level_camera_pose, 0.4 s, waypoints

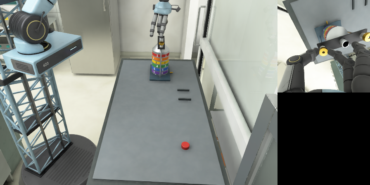R 135 521 1424, -5 99 -11, -39 -12 -91, 24, tips 0 -25 175, 30 95 176, 0 22 177, -30 94 176. Base. Camera 787, -1 57 82, 100 1 0
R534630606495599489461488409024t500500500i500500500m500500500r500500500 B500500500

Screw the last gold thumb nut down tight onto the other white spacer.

R534630606489599494412487455009t500506498i500499500m500490497
